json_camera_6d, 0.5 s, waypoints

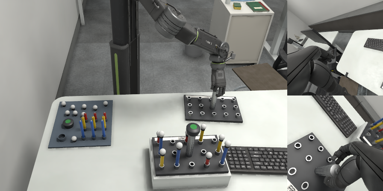R 345 -26 1323, -4 56 82, 13 82 -56, 39, tips 12 14 104, 20 65 105, 5 65 105, -8 34 54, -18 33 48. L 462 -475 1102, -1 76 65, -89 -30 34, 81, tips 13 10 103, 18 -89 104, 3 -90 105, -11 -90 102, -24 -88 86. Base. Camera 957, 1 -76 -64
{"right": {"position": [0.345, -0.026, 1.323], "rotation": [0.991, -0.085, 0.105, 0.129, 0.821, -0.557], "gripper": 0.039, "thumb": [0.012, 0.014, 0.104], "index": [0.020, 0.065, 0.105], "middle": [0.005, 0.065, 0.105], "ring": [-0.008, 0.034, 0.054], "little": [-0.018, 0.033, 0.048]}, "left": {"position": [0.462, -0.475, 1.102], "rotation": [-0.457, 0.573, -0.680, -0.890, -0.300, 0.344], "gripper": 0.081, "thumb": [0.013, 0.010, 0.103], "index": [0.018, -0.089, 0.104], "middle": [0.003, -0.090, 0.105], "ring": [-0.011, -0.090, 0.102], "little": [-0.024, -0.088, 0.086]}, "base": [0.000, 0.000, 0.000]}

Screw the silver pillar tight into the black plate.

{"right": {"position": [0.344, -0.028, 1.325], "rotation": [0.423, -0.584, 0.693, 0.906, 0.297, -0.303], "gripper": 0.038, "thumb": [0.012, 0.013, 0.104], "index": [0.020, 0.065, 0.105], "middle": [0.005, 0.065, 0.105], "ring": [-0.008, 0.034, 0.055], "little": [-0.018, 0.033, 0.050]}, "left": {"position": [0.462, -0.475, 1.101], "rotation": [-0.457, 0.573, -0.680, -0.890, -0.300, 0.344], "gripper": 0.081, "thumb": [0.013, 0.010, 0.103], "index": [0.018, -0.089, 0.104], "middle": [0.003, -0.090, 0.105], "ring": [-0.011, -0.090, 0.102], "little": [-0.024, -0.088, 0.086]}, "base": [0.000, 0.000, 0.000]}
